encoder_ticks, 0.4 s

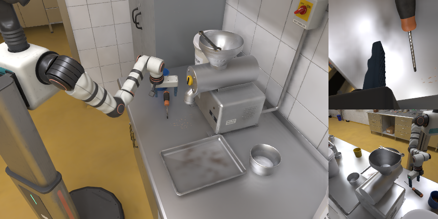R joints 24 15 91 21 -102 -28, 495 -276 966, 21 11 -97, 50 -86 1, 85. Torso joints 894. Camera -430 -805 1787, 67 35 -66, 46 -89 -1
2320,2216,3078,2290,887,1727,85,894

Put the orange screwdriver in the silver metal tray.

2313,2224,3090,2312,893,1745,85,894
